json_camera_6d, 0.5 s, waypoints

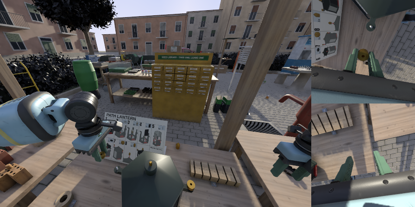R 445 241 354, 1 89 46, 98 9 -19, 50. L -205 192 391, -1 88 47, -18 46 -87, 24. Base. Camera 1359, 0 -88 -47
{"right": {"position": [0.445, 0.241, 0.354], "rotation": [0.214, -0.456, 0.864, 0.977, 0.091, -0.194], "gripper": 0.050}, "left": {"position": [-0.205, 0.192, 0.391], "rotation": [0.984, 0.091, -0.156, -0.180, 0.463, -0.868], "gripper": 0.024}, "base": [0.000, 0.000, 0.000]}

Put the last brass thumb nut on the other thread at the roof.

{"right": {"position": [0.445, 0.242, 0.354], "rotation": [0.213, -0.445, 0.870, 0.977, 0.090, -0.193], "gripper": 0.050}, "left": {"position": [-0.149, 0.205, 0.376], "rotation": [0.984, 0.086, -0.158, -0.180, 0.462, -0.868], "gripper": 0.019}, "base": [-0.001, 0.000, 0.000]}
